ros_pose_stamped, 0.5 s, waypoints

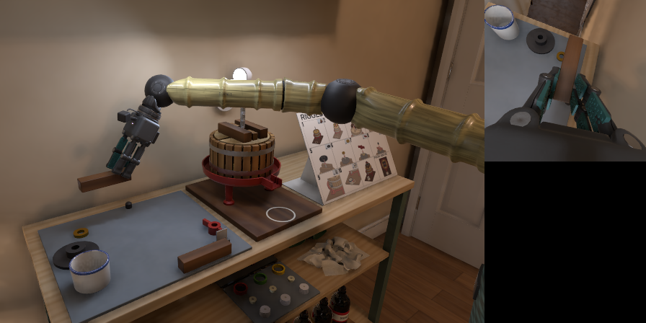R 1011 55 901, 13 55 -82, 97 -22 1, 29. Camera 227 542 1274, 56 -74 -37, -79 -62 3
pose: {position: {x: 1.0107, y: 0.0550, z: 0.9007}, orientation: {x: -0.746, y: -0.596, z: -0.235, w: 0.182}}
gripper: {position: 0.0295}

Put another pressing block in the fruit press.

pose: {position: {x: 0.8812, y: -0.0556, z: 0.9867}, orientation: {x: -0.747, y: -0.595, z: -0.233, w: 0.186}}
gripper: {position: 0.0197}
